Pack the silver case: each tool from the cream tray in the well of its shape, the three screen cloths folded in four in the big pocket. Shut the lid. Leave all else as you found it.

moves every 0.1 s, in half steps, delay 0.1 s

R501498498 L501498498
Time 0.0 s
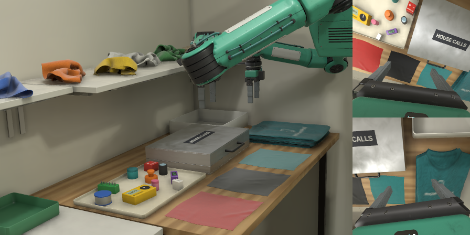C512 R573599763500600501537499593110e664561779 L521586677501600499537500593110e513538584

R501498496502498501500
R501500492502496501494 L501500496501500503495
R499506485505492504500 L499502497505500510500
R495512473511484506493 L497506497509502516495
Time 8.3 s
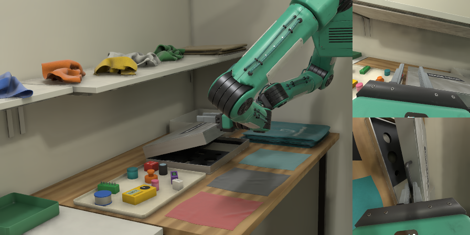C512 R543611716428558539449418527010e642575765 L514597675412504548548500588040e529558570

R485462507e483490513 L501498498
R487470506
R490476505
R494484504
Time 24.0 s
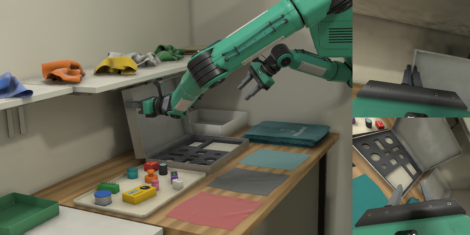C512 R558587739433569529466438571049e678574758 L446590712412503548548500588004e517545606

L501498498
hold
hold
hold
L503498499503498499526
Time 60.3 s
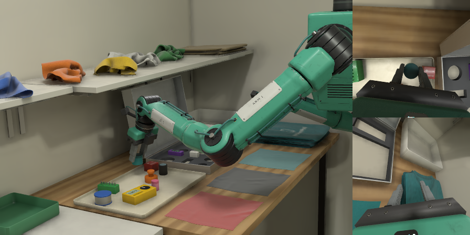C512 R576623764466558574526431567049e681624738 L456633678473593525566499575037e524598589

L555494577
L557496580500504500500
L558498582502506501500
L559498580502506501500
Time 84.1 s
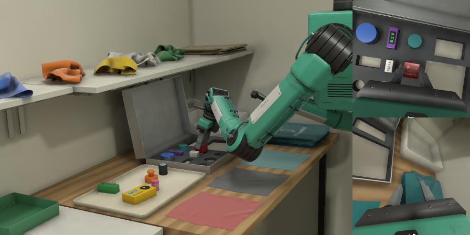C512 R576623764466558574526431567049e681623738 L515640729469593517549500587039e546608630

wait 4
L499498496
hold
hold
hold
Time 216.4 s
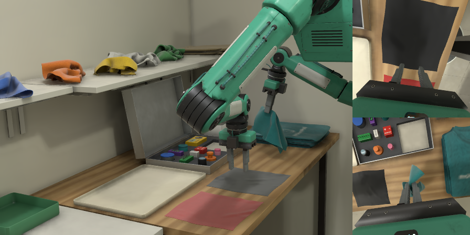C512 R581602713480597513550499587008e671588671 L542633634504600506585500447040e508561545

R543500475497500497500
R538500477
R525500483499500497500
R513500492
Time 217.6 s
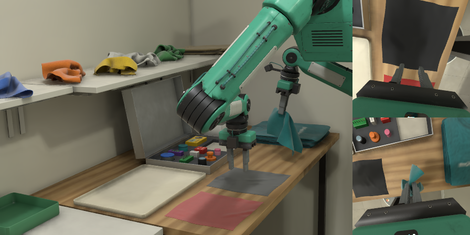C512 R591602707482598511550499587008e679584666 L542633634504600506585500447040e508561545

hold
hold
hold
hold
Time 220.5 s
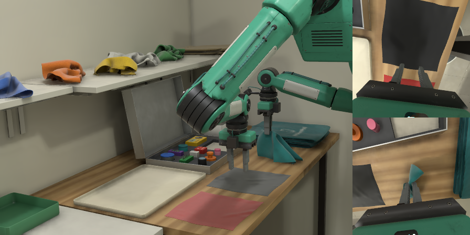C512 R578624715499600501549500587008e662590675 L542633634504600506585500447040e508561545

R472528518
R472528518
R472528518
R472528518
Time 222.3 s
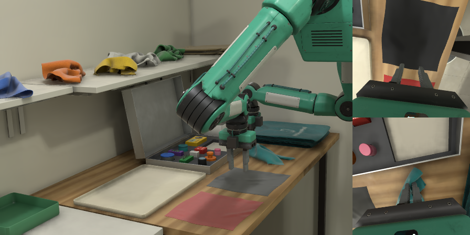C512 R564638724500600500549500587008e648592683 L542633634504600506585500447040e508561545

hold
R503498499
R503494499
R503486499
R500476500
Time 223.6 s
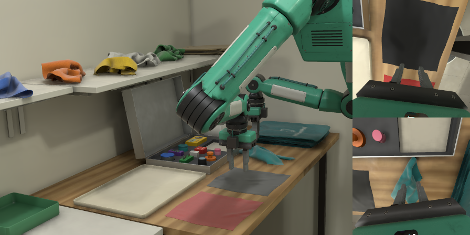C512 R569630722499600500529500596028e655591687 L542633634504600506585500447040e508561545

R532502488500464500500e539490516
R532500488499464502500
R532500488499464502500
R532500488499464502500
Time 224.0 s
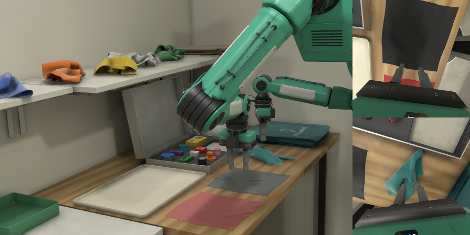C512 R576631720499600499503501600028e665588691 L542633634504600506585500447040e508561545

R532502488499464502500
R532502488499466502500
R533502486500464500500
R532502488500464500500
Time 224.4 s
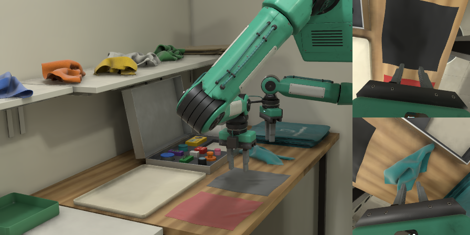C512 R582631717498600499476501597028e674584696 L542633634504600506585500447040e508561545

R532500488499464502500
R532500488499464502500
R530500487499464502500
R530502487499464502500e531476521
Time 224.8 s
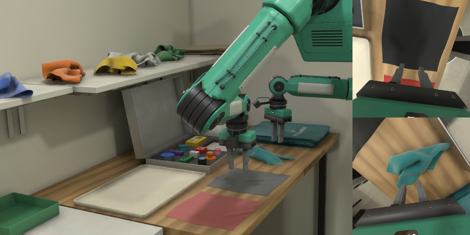C512 R590632715498600498448500585028e685577704 L542633634504600506585500447040e508561545

R531506485500464500500
R529512483500464500500
R523516483499468502500
R519518481499470502500
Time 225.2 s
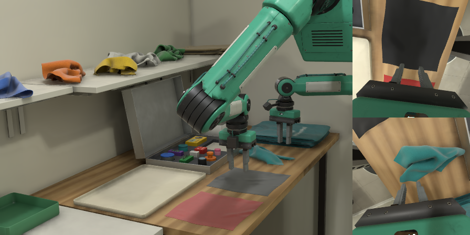C512 R595633712498600498429500571028e689573707 L542633634504600506585500447040e508561545

R516516484500476500500
R510510489500486500500
R505504493500492500500
hold
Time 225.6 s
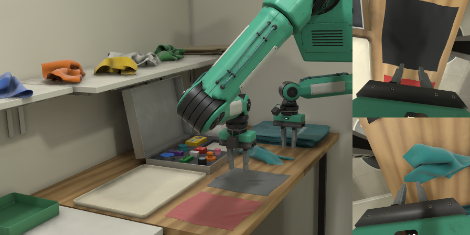C512 R598637709498600497418500557028e692570710 L542633634504600506585500447040e508561545

hold
hold
R502504501
R502510501
R501522498
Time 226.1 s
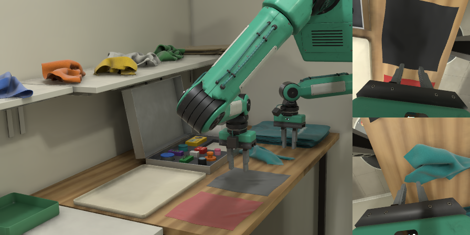C512 R598638709498600497417500556028e692570710 L542633634504600506585500447040e508561545

R501532498
R501534498
R503528499
R503518499499500502500e498506489
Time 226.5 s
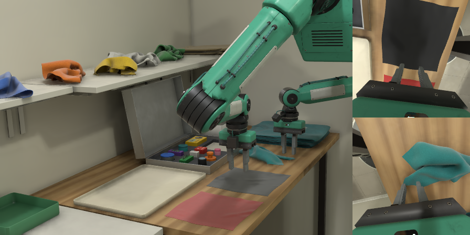C512 R598644709498600497417500556028e691571709 L542633634504600506585500447040e508561545

R501508498e499504491
hold
hold
hold
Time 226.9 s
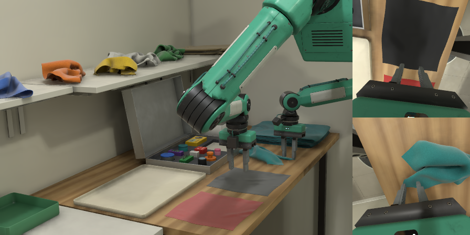C512 R598646709498600497417500556028e691572708 L542633634504600506585500447040e508561545

hold
R503502499
R503504499
R501504498
R501504498
R501504498
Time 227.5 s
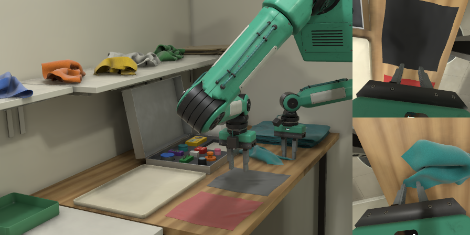C512 R598647709498600497417500556028e691572708 L542633634504600506585500447040e508561545

R501502498500500500490
hold
hold
R503504499
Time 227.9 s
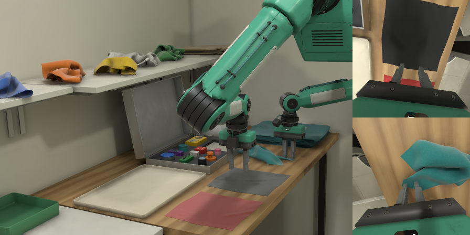C512 R598647709497600497417500556018e691572708 L542633634504600506585500447040e508561545

R503504499500500500491
R503504499500500500491
R503502497499500497495
hold
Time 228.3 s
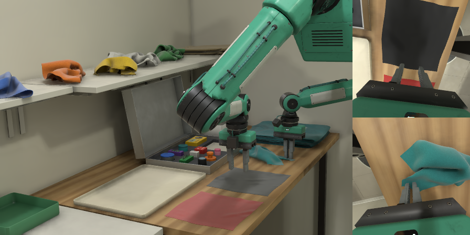C512 R598647709498600497417500556000e691572708 L542633634504600506585500447040e508561545

R503504499
hold
hold
hold
hold
hold
R503502499
hold
R503504499
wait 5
R503502499
hold
R503504499
hold
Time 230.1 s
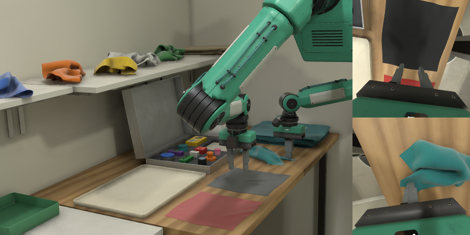C512 R598647709498600497417500556000e690572708 L542633634504600506585500447040e508561545

hold
hold
hold
hold
hold
hold
hold
R503502499
hold
R503504499
hold
hold
hold
hold
hold
hold
hold
hold
hold
R503502499
hold
R503504499
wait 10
R503502499
R504502501
R507502505
R511502512
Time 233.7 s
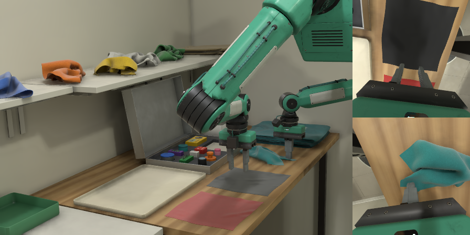C512 R598647709498600497417500556000e690572708 L542633634504600506585500447040e508561545

R513502517
R514504522
R515504524
R516504527
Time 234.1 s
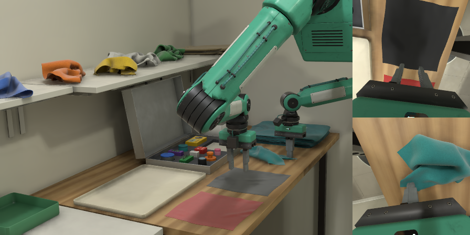C512 R600647713498600497417500556000e692571710 L542633634504600506585500447040e508561545

R516504527
R518502526
R518504526
R516504527
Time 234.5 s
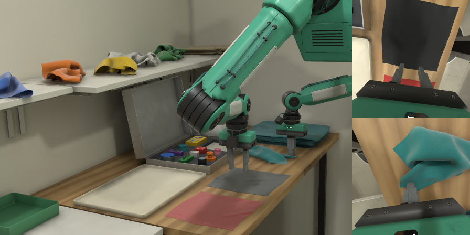C512 R603647719498600497417500556000e694567714 L542633634504600506585500447040e508561545

R515504524
R514504522
R514504515
R509502510
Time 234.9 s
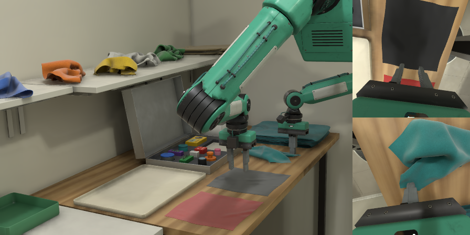C512 R606647724498600497417500556000e696565716 L542633634504600506585500447040e508561545

hold
hold
hold
L507500505
L514500515
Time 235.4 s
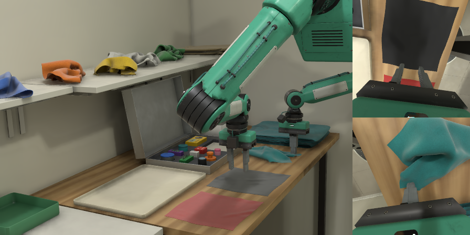C512 R606647724498600497417500556000e696564716 L542633634504600506585500447040e508561545

L530500536503498499500
L545498558505494498500
L557500573508494496500
L563500580508494496500
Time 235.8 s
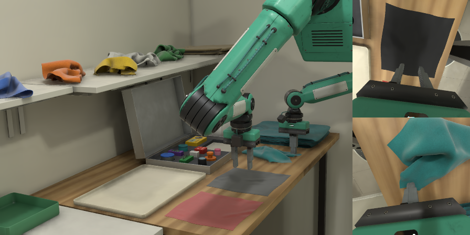C512 R606647724498600497417501556000e696564716 L548633641504600508586500448040e511565552

L564500582508494496500
L564498582510492495500
L564500582510492495500
L564500582508494496500
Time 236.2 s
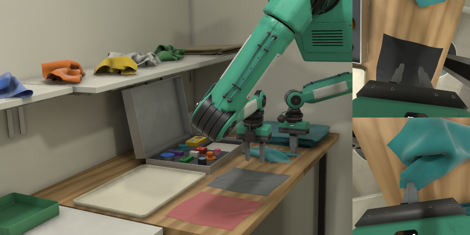C512 R606647724498600497417501556000e696564716 L563633661507599515589500454040e521575571

L564498584508494496500e543518577
L564498582510492497500e544516573
L563500580510492497500
L563500580508494494500
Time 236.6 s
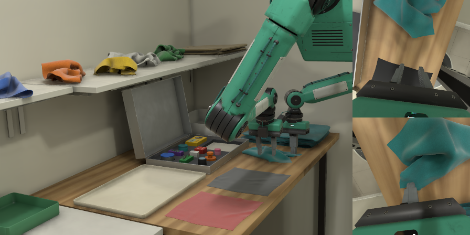C512 R606647724498600496417500556000e696564717 L576633680509597521591501458040e531579587

L559502578508494494500
L552508569508494496500
L541516553
L526522535
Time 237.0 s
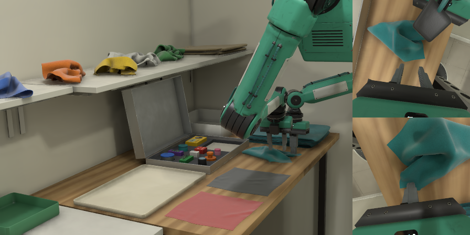C512 R606647724498600496417500556000e696564717 L588635696511596526593500462040e542580599

L515518518502500501500
L508508507
L502502501
hold
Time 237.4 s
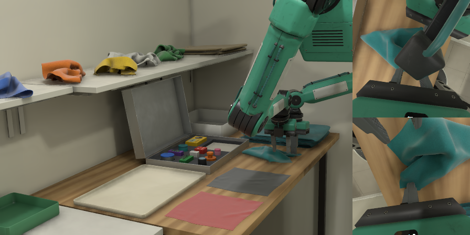C512 R606647724498600497417500556000e696565716 L591638700511596527593500462040e545580602

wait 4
L499498496
hold
hold
hold
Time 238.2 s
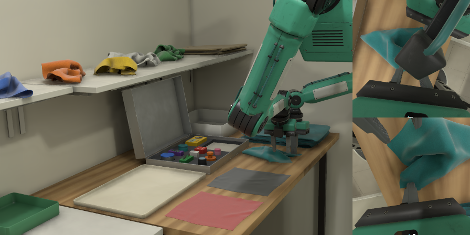C512 R606647724498600497417500556000e696565716 L591638700511596527593500462040e545580601

L503502499
L504508501
L508520503
L509528503
L508528503
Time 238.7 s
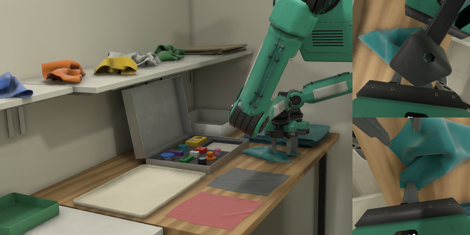C512 R606647724498600497417500556000e696565716 L592641700511596527593500462040e546580602

L504524501
L502516501
L501508498
hold
